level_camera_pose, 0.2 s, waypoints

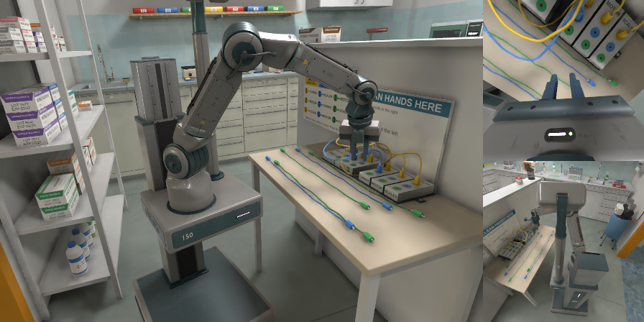R 360 351 864, 16 97 19, 87 -5 -49, 24. Base. Camera 1193, -2 37 93, 100 5 0
R590588466516597519587495451024 B500500500

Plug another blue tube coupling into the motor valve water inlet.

R585588461506600502593495465024
